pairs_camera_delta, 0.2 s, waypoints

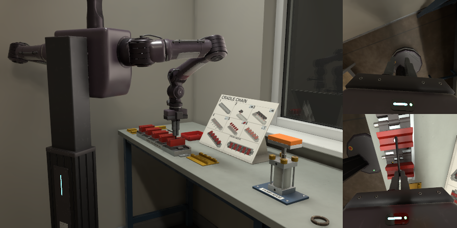R 21 95 1604, 0 99 17, 89 -8 44, 4. L -516 19 1797, 0 99 17, 100 -1 7, 26. Base. Camera 471, 0 -98 -17

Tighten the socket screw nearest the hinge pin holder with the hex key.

R: position x=+0 y=+1 z=-1 rotation rx=-0.1 ry=-25.6 rz=-4.5 grip=-4 | L: position x=+0 y=+1 z=+0 | base forward=+0 left=+0 turn_left=+0.0
